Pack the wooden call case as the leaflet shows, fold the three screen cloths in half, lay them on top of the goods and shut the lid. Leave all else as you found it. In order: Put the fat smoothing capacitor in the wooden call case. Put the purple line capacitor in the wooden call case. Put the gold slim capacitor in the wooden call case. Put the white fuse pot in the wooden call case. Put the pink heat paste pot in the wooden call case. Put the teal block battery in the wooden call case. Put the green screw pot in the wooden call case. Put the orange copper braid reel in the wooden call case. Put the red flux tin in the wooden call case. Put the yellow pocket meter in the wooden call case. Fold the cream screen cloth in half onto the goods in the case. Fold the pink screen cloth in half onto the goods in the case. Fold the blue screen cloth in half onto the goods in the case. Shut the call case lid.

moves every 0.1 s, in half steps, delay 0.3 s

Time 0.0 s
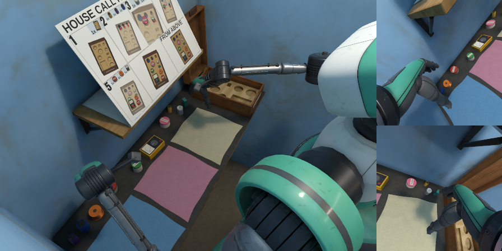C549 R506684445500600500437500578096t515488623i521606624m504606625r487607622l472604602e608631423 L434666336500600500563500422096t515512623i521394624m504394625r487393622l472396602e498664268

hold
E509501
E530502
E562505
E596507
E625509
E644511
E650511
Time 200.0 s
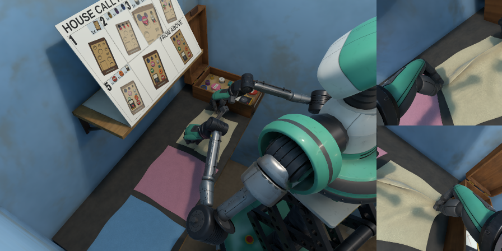C549 R528713456495600494414499552000t512547624i522545624m506559625r490543556l478541551e634686438 L502715414506599510586500448000t510461623i517453624m506457569r490459561l479461555e508679312

Lt504483494i502515494m500500497l500500498
Lt503492497i501503499m500501502
Lt502514503i499484504m499499521
Lt501530504i502460504m498471547r500500501
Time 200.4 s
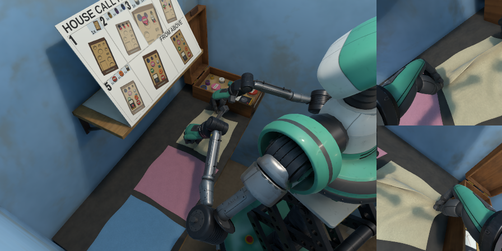C549 R528713456495600494414499552000t512547624i522545624m506559625r490543556l478541551e634686438 L502715414506599509586500448000t512459624i517451624m506456573r490459565l479461559e508679312

Lt501548500i504449499m500445547r500500502l500500501
Lt501538498i505464497m501448528
Lt501525496m502469507l500500501
Lt501511497i501491497m501483499l500500501
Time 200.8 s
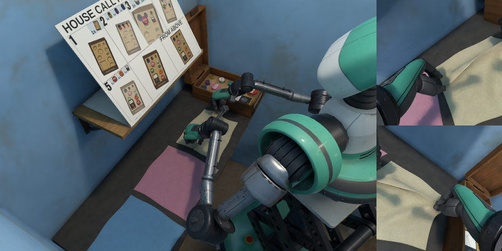C549 R528713456495600494414499552000t512547624i522545624m506559625r490543556l478541551e634686438 L502715414506599509586500448029t514478627i520424629m505444610r490460564l479461558e508679312

Lm500490499
Lt500498501i500499500m500499500
Lt500491501i500509501m500509500
L503500500498500501500t500486501i500515501m500512500
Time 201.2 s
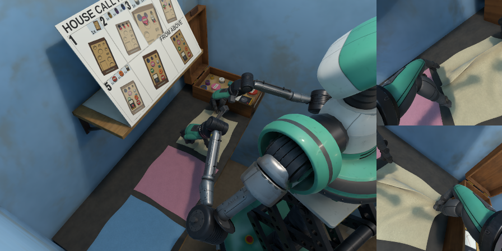C549 R528713456495600494414499552000t512547624i522545624m506559625r490543556l478541551e634686438 L502715414506599509586500448096t515511623i523396625m506397625r490460566l478461559e508679312

L506502501497500502500t500487500i500512500m500511500
L507504500497500502500t500489500i501510500m500512500
L507506500497500502500t500488500i500512500m500512500
L507504500497500502500t500485500i500512500m500512500
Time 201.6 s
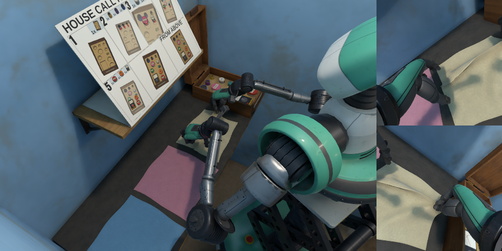C549 R528713456495600494414499552000t512547624i522545624m506559625r490543556l478541551e634686438 L503715414505599509586500448079t515500625i523407626m506405625r490460566l478461559e508679312

L507506500497500502500i500511500m500512500
L507508500497500502500t500498500i500501500m500502500
L506510501497500502500t501490498i500505499m500505498r500500498l501499498
L506510501495500503500t500498500i500503500m500503500r499500500l501500500
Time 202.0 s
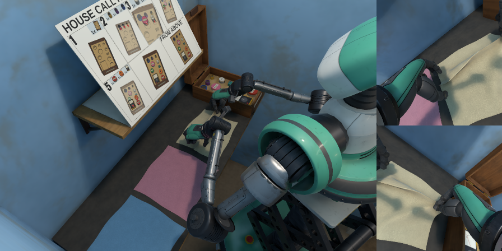C549 R528713456495600494414499552000t512547624i522545624m506559625r490543556l478541551e634686438 L504716414503600506586500448049t515484624i523421625m506420625r490460566l478461559e508680314

L504512499t500495499i500505499m500505499
L503514500t501487498i499509499m500509499r500500498l500499498
L502514499t500499500i500501500m500501500r500500501l500500501
L500514500t499505501i500498501m500498501l500500501
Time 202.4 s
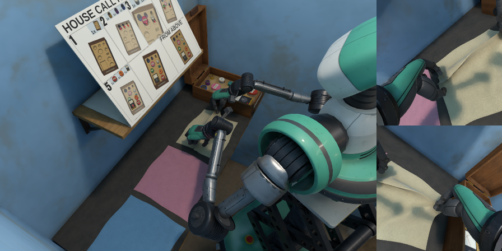C549 R528713456495600494414499552000t512547624i522545624m506559625r490543556l478541551e634686438 L505718414501600503586501448037t515478624i524426625m506426625r490460565l479461559e509682315

L500514500
L500512500
L500510500
L500508500
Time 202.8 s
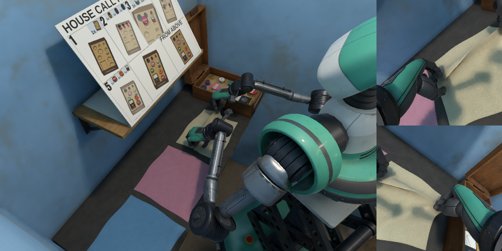C549 R528713456495600494414499552000t512547624i522545624m506559625r490543556l478541551e634686438 L505722414501600503586501448033t515476624i523428625m506428625r490460566l479461559e510682315

L500508500
L500506500
L500504500
L500504500
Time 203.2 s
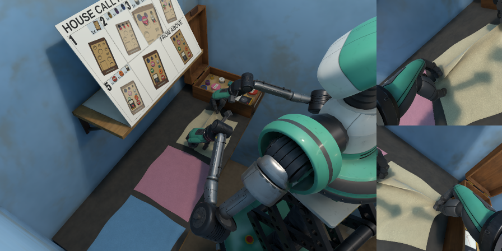C549 R528713456495600494414499552000t512547624i522545624m506559625r490543556l478541551e634686438 L505724414501600503586500448037t515479624i523427626m506427625r490460566l479461560e510683315

Lm500499500
hold
Li501499500
Lt501501500m500499501
R500500500
Lt501497500i500504500m500502501
L502504499499500498500t500496500i500505500m500504500
L502506499i500506500m500505500
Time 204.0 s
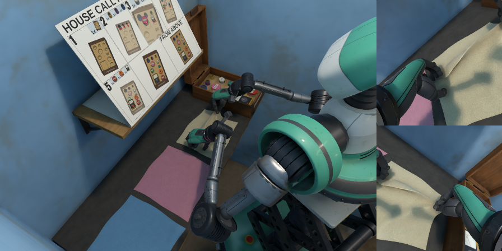C549 R528713456495600494414499552000t512547624i522545624m506559625r490543556l478541551e634686438 L505724414501600503586501448037t515479624i524427625m506427625r490460566l479461560e511683315

Lt500496500i500506500
Lt500496500i500506500m501500500
Li500506500m500499500
Lt500495500i500506500
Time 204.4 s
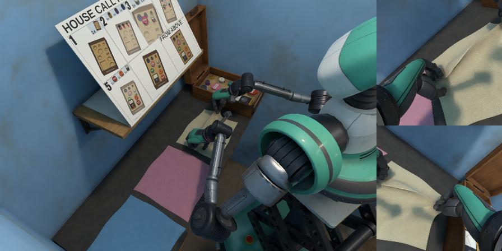C549 R528713456495600494414499552000t512547624i522545624m506559625r490543556l478541551e634686438 L505724414501600503586501448032t515477624i524432626m506429625r490460566l479461560e511683315

Lt500495500i499507500
Lt500494500i499503499
L502508499t500494500
Lt500495500
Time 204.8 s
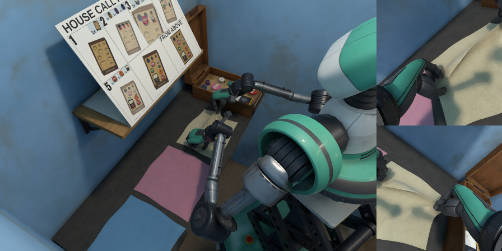C549 R528713456495600494414499552000t512547624i522545624m506559625r490543556l478541551e634686438 L505724414501600503586500449028t515476625i524437626m506428625r490460566l479461560e511683315

Lt500494499
Lt500494499
Lt500496499
Lt501488497i499505499m500505499r500500498l500500499
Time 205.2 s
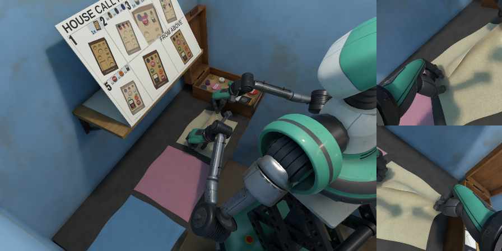C549 R528713456495600494414499552000t512547624i522545624m506559625r490543556l478541551e634686438 L505724414502600503586500449022t515470625i524439625m506427625r490460566l479461560e511683315

Lt502477492i498510496m500510497r500500497l501500497
Lt503472488i498514495m500514495
Lt503480491r500500497l501499497
Lt502485493m500506498r500500497
Lt502485493i498513495l501500498
Li498514495m499506498r500500497l500500498
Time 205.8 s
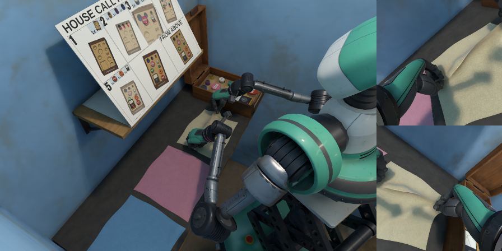C549 R528713456495600494414499552000t512547624i522545624m506559625r490543556l478541551e634686438 L505725414502600503586500449004t516457621i523442624m506434623r490460564l479461558e511683315

Lt501484492l500500498
L499502498m499506498r500499497l500500498
Lt501483492i497514495m500506498r500499497l500499498
L500500500i497515495
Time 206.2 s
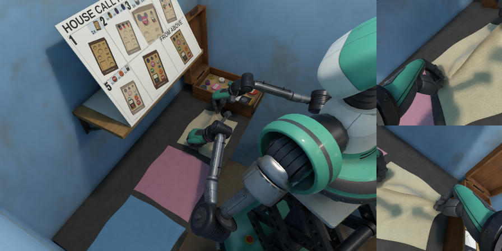C549 R528713456495600494414499552000t512547624i522545624m506559625r490543556l478541551e634686438 L505724414501600503586501449001t517455621i524442625m506437622r490460560l479460554e511683315

L500500500m500506498r500499498l500499499
L500500500t501482492m500507498l500499499
L500498500i497515494r500499499
L502494499r500498499
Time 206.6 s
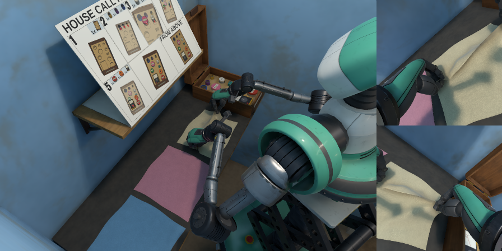C549 R528713456495600494414499552000t512547624i522545624m506559625r490543556l478541551e634686438 L505724414502600503586500449000t517455621i524442625m506438623r490459557l478459552e511683315

L502490499t501481491i496516494m499507497
L500486497503500498500
L499480498505500497500m500507497
L499474498505502497500i498517493m500507497
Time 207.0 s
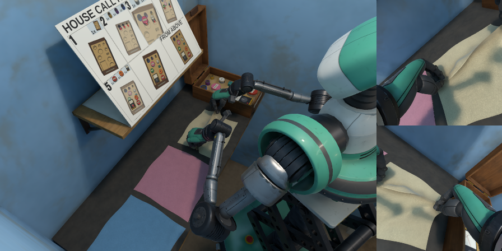C549 R528713456495600494414499552000t512547624i522545624m506559625r490543556l478541551e634686438 L505723414502600503586500449000t517455621i525442626m506439623r490457556l478458551e510683315

L499470498505502497500
L498472497505500497500t502480490
L498476497505500497500i495515494m500507497
L499482498t502485493
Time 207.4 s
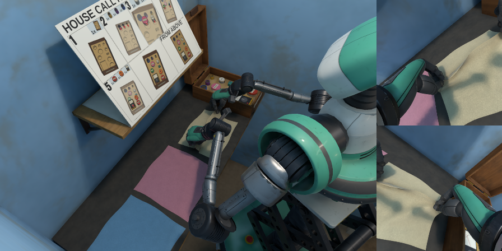C549 R528713456495600494414499552000t512547624i522545624m506559625r490543556l478541551e634686438 L504719414504600506586500448000t517455622i524442626m506439623r490457556l478458551e510682314

L500488500
L500494500m500506498
Li497513495m500507498
Lt504486493m500506498
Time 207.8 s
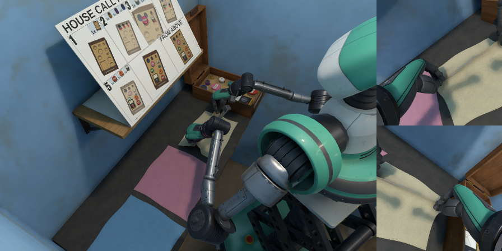C549 R528713456495600494414499552000t512547624i522545624m506559625r490543556l478541551e634686438 L504714414506599509585500448000t516450620i524447625m506441622r490457556l478458551e509680312

hold
Lt503485492i496512495m500506497
Li496511495
L503500498t503493496i498505497m500502499r500501501l500500501
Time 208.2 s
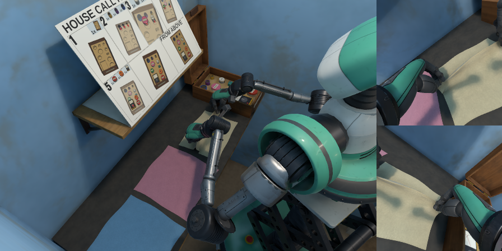C549 R528713456495600494414499552000t512547624i522545624m506559625r490543556l478541551e634686438 L504714413506599509585499448000t515448620i525450624m506442622r490457556l478458551e508680313

L507500495t501515504i499488502m500490502r500503503l501502503
L509502496t501534505i500472502m500480503r500503508l501502504e496496498
L509504496t501536505i500472501m500479502r500501505l501502507
L508504494t500528502i499479500m500485501r500500503
L508502494i499491499r500500502
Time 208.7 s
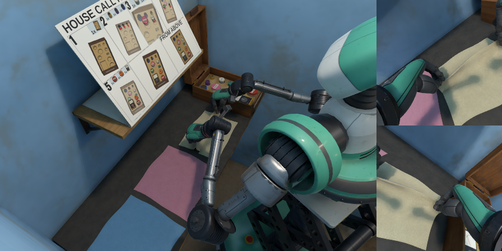C549 R528713456495600494414499552000t512547624i522545624m506559625r490543556l478541551e634686438 L505714413506599509585499448000t515449620i525448624m506440623r490458557l478459552e509680312

Lr500501503
Lr500500502l500500501
L500500500r500500502
hold
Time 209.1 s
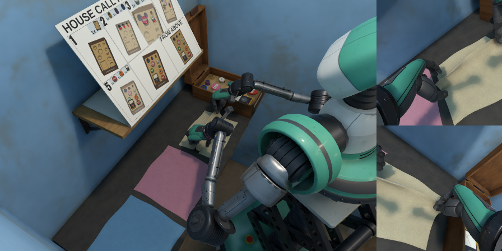C549 R528713456495600494414499552000t512547624i522545624m506559625r490543556l478541551e634686438 L507715412506599509585500448054t515487625i524419625m506418625r490460563l479461559e508679311

Lt500498500i500501500m500501500
L500504500t500495500i500505500m500505500
L500508500498498501500
L500514503t500498500i500501500m500501500
L500516503497500502500t500490499i500504500m500504499r500500499l500500499
